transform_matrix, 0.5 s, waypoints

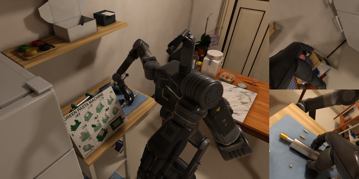R 6 -488 31, 0 0 -100, -20 98 0, 40, tips 15 19 125, 23 74 125, 6 74 125, -10 40 66, -21 39 59. L 513 322 622, 0 0 -100, -100 0 0, 96, tips 15 12 123, 21 -106 124, 4 -106 125, -13 -107 122, -28 -104 102. Base. Camera 746 514 1090, -50 -62 -61, -77 63 -2
right matrix: -0.981 -0.196 -0.001 0.006 -0.196 0.981 -0.004 -0.488 0.001 -0.004 -1.000 0.031; gripper: 0.040; thumb: 0.015 0.019 0.125; index: 0.023 0.074 0.125; middle: 0.006 0.074 0.125; ring: -0.010 0.040 0.066; little: -0.021 0.039 0.059
left matrix: 0.000 -1.000 -0.001 0.513 -1.000 0.000 0.003 0.322 -0.003 0.001 -1.000 0.622; gripper: 0.096; thumb: 0.015 0.012 0.123; index: 0.021 -0.106 0.124; middle: 0.004 -0.106 0.125; ring: -0.013 -0.107 0.122; little: -0.028 -0.104 0.102
base: 0.000 0.000 0.000

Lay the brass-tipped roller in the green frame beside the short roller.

right matrix: -0.979 -0.204 0.000 0.006 -0.204 0.979 -0.003 -0.487 0.001 -0.003 -1.000 0.028; gripper: 0.026; thumb: 0.015 0.028 0.125; index: 0.023 0.066 0.125; middle: 0.006 0.065 0.125; little: -0.021 0.040 0.059
